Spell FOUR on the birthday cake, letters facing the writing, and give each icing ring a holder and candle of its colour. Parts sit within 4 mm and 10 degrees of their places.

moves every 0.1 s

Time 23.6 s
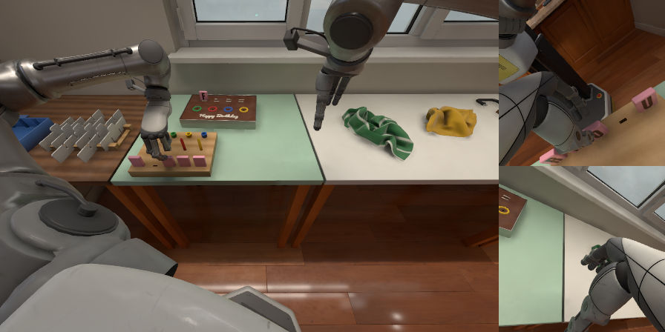C548 R542557350500600500543500590104t509490633i525612635m507613635r489613631e608509286 L432595353500600500500500600024t515469634i526429635m507429635r489457571e374537321

hold
L501505498500500500500
L501512498t500498500i500501500m500502500
L500515498t501495500i500505500m500505500
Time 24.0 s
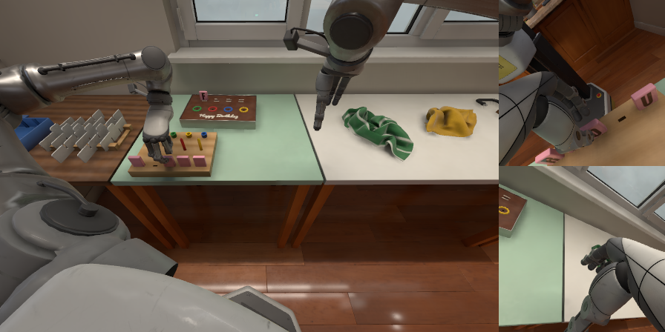C548 R542557350500600500543500590104t509490633i525612635m507613635r489613631e608509286 L432597353500600499500501600023t515469634i526430635m507430635r489457571e374539321

L500515499
L500513499501501500500t501496500i500505500m500505500
L500508499t501496500i500505500m500505500
L501503498t501496500i500505500m500505500
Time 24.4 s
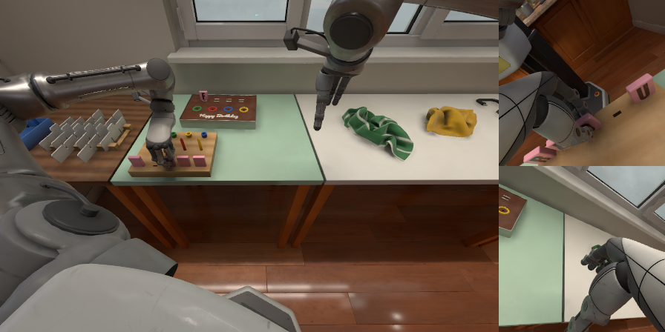C548 R542557350500600500543500590104t509490633i525612635m507613635r489613631e608509286 L432603353500600500501500600010t516463634i526437636m507437636r489457571e374541321

Lt500501500i500505500m500505500
L500500499t500496499i499502499m499502499
Lt501489496i499503498m499504497r500500498
L500498499t502482494i499505498m499506497r500500497
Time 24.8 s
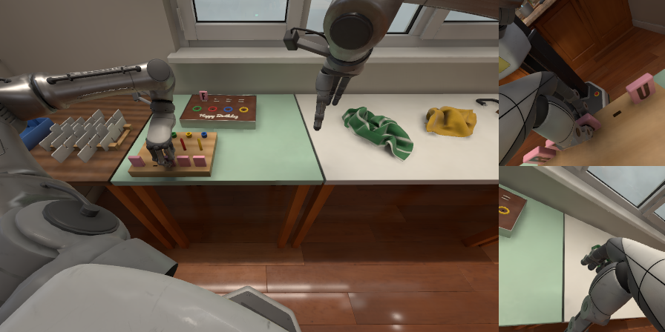C548 R542557350500600500543500590104t509490633i525612635m507613635r489613631e608509286 L432604353500600500501500600008t516462634i525438635m507438635r489456570e374542321

L500490499t502482494i499507498m500507497r500500497
L500480499t501484495i498508497r500500497
L501468502t501485495i498509497r500500497
L502461505500499500500t501485495m499508496r500500497
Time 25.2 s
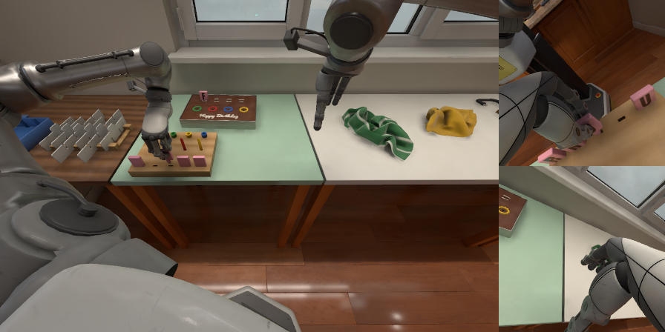C548 R542557350500600500543500590104t509490633i525612635m507613635r489613631e608509286 L432593354500600500500500600007t517461634i525438635m507438635r489456566e374538321

L503468508500495500500t501485495i499508497r500499497
L503478512500490500500t501484495r500499497
L504485515499486500500t501484495r500499497
L505488517500484500500t501484494
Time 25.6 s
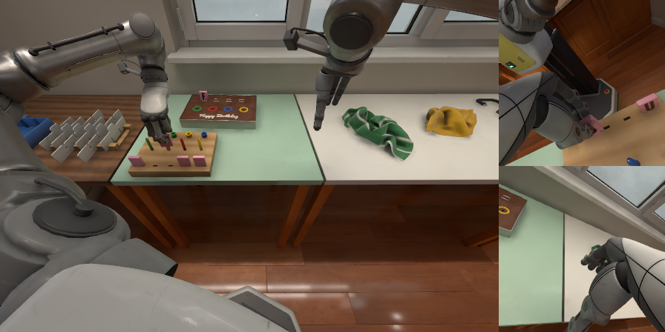C548 R542557350500600500543500590104t509490633i525612635m507613635r489613631e608509286 L434584360500600499484501599007t517461634i525438635m507438635r489455562e375537323

L505491519500482500500t501484494r500499498
L506492519500482500500t501484494
L506494519501482500500t501484495r500498499
L506495520501482500500t501484495e505502506
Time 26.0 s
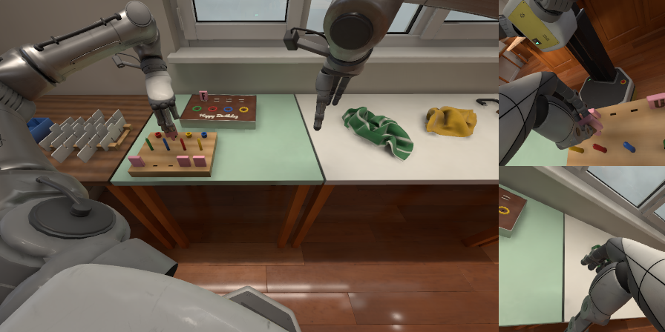C548 R542557350500600500543500590104t509490633i525612635m507613635r489613631e608509286 L436582368500600499461501592007t517461634i526438635m507438635r489454560e377538325

L505496520501482500500t500484495e505502506
L506497520501482500500t500484494e505504506
L506498520501482500500t500484494e505505506
L506499520500482500500t500484494e505504505
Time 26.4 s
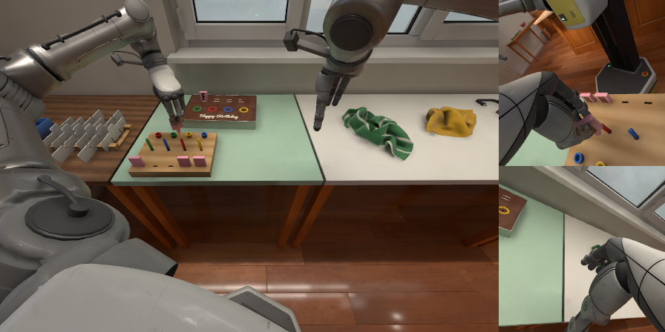C548 R542558350500600500543500590104t509490633i525612635m507613635r489613631e608509286 L438581379500600499434500575007t517461634i526438635m507438635r489453560e379539328

L505499520501482500500t500484495
L506499520501482500500t500484495
L506500520501482500500t500484495
L506501520501482500500t500484494
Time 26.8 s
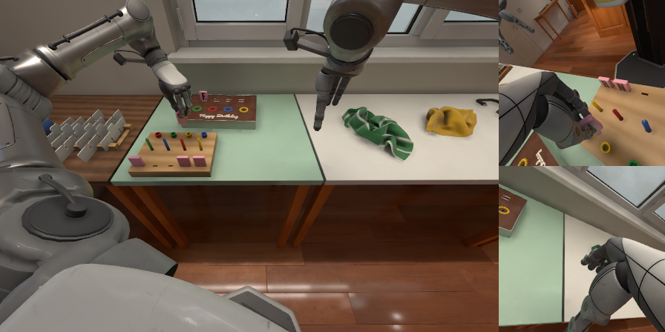C548 R542557350500600500543500590104t509490633i525612635m507613635r489613631e608509286 L441581388500600499416500554007t517461634i525438635m507438635r489453560e381540330

L506501520501482499500t500484494
L506501520501482499500t500484494
L506501520501481500500t500484495
L506501520501481500500t500484495
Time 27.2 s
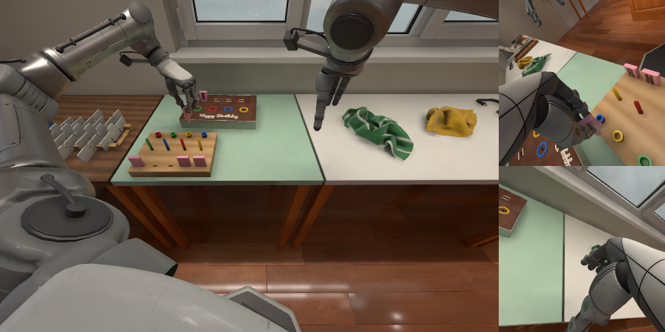C548 R542557350500600500543500590104t509490633i525612635m507613635r489613631e608509286 L443582397500600499405501532007t517461634i526438635m507438635r489453560e383542331

L505501520501482500500t500484494
L506502520501482500500t500484494
L506502519501482500500t499484494
L506502519501482500500t499484494
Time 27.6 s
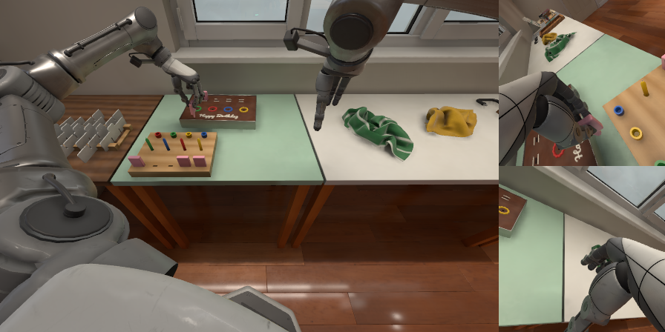C548 R542557350500600500543500590104t509490633i525612635m507613635r489613631e608509286 L445584407500600499400500501007t517461634i526438635m507438635r489453560e384543333

L506502520502482500500t499484494
L506502520502482500500t499484495e505500506
L506502520501482501500t499484495m500507497
L506501520501482501500t499484495
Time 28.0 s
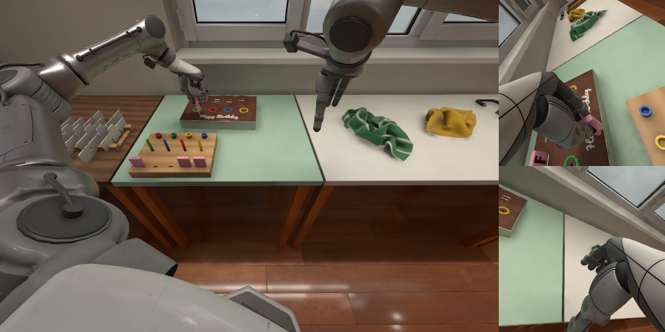C548 R542558350500600500543500590104t509490633i525612635m507613635r489613631e608509286 L448586417500600499404500473007t517461634i526438635m507438635r489453560e386544335

L506502519501482500500t499484494
L506502519501482500500t499484494
L506502520501482500500t499484494
L506502520502482500500t499484495
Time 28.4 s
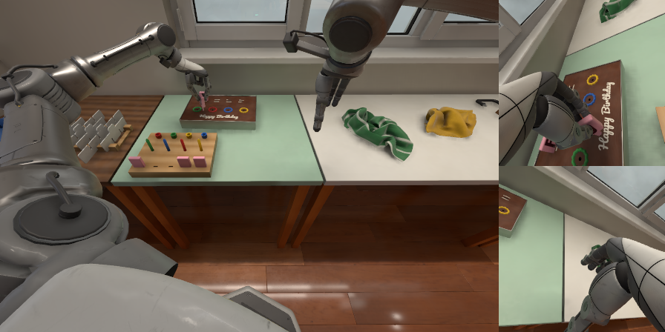C548 R542558350500600500543500590104t509490633i525612635m507613635r489613631e608509286 L450587425500600499413500451007t517461634i526438635m507438635r489453560e389545337

L506502519502482500500t499484495
L506501519501482500500t499484495
L506502520501481501500t499484494
L506503520501481501500t499484494
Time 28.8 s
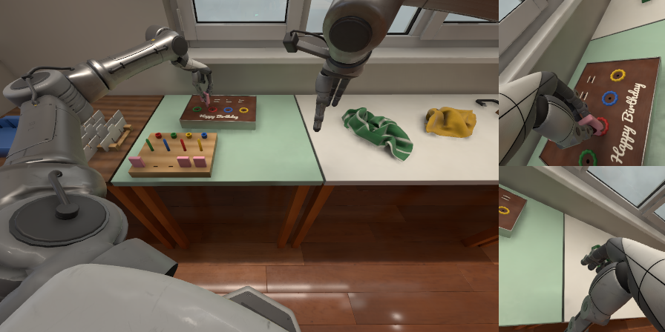C548 R542558350500600500543500590104t509490633i525612635m507613635r489613631e608509286 L452589436500600499433500426007t517461634i526438635m507438635r489453560e393547340

L507502520501482501500t499484494
L506502519501482501500t499484494
L506502519501482500500t499484495
L506503520501482500500t499485495e521503513
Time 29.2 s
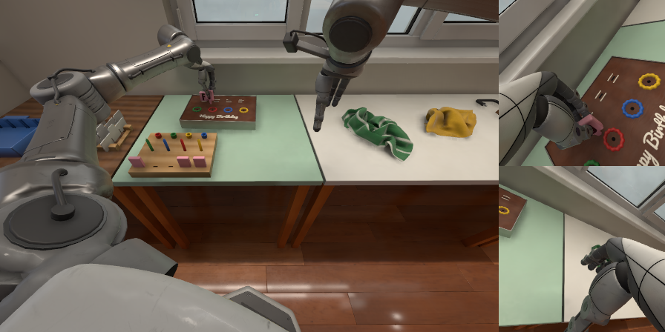C548 R542558350500600500543500590104t509490633i525612635m507613635r489613631e608509286 L455590445501600499456500410007t517461634i526438635m507438635r489453560e400549345

L507503520501482501500t499484495e524504513
L506503519501482501500t499484494
L506504519501482501500t498484494
L506505519501482501500t498484494
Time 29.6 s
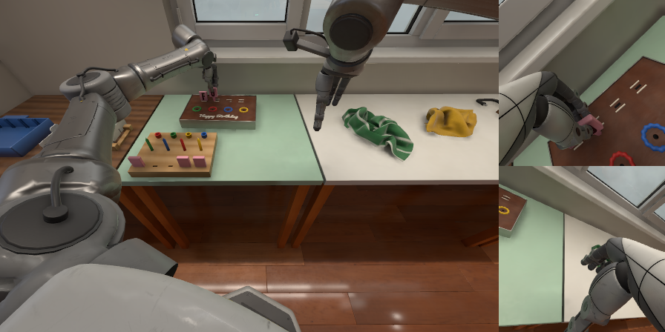C548 R542558350500600500543500590104t509490633i525612635m507613635r489613631e608509286 L457592455501600500482500402007t517461634i526438635m507438635r489453560e410550350

L505507516501485501500t498484495
L504507512501488501500t498484495
L503504506t498484495
Lt498484494
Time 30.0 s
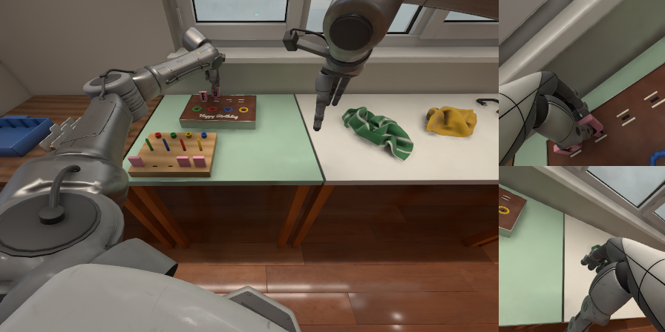C548 R542558350500600500543500590104t509490633i525612635m507613635r489613631e608509286 L458594460500600500496500400007t517461634i526438635m507438635r489453560e418552354

Lt498484494
L500500498500500500500t498484494
Lt498485495
Lt498485495
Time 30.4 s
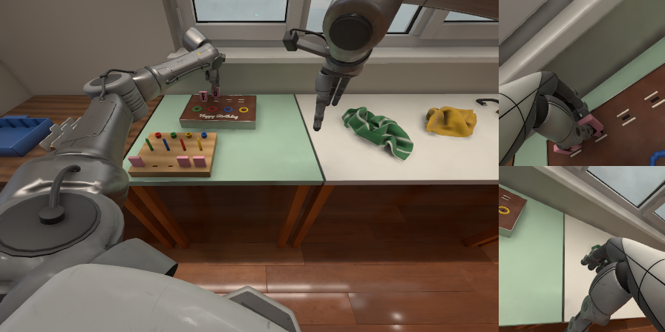C548 R542558350500600500543500590104t509490633i525612635m507613635r489613631e608509286 L458594460500600500496500400007t517461634i526438635m507438635r489453560e419552354

L501499500500499500500t498485495
L501498501t498485495
L501500500t498485495
L500502499t498484495
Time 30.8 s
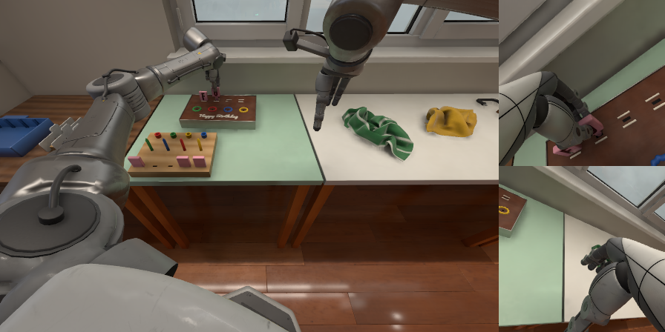C548 R542558350500600500543500590104t509490633i525612635m507613635r489613631e608509286 L458595461500600500497500400007t517461634i526438635m507438635r489453560e420552354

L500504498t498484495
L500504498t498484495
L501504498t498484494
L501504498t498484494
